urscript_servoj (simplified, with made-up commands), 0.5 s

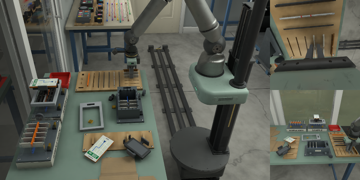R joints 2 26 7 117 -5 38 8, 488 27 877, 0 0 -100, 0 -100 0, 13. Torso joints 488. Base. Camera 571 1276 1674, -7 -81 -58, -100 8 1
servoj([0.0408, 0.4555, 0.1203, 2.0348, -0.0857, 0.6563, 0.1331])
rq_move(226)
set_torso([0.488])
set_base([0.000, 0.000, 0.0000])

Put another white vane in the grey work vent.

servoj([0.0410, 0.4593, 0.1197, 2.0333, -0.0861, 0.6543, 0.1326])
rq_move(255)
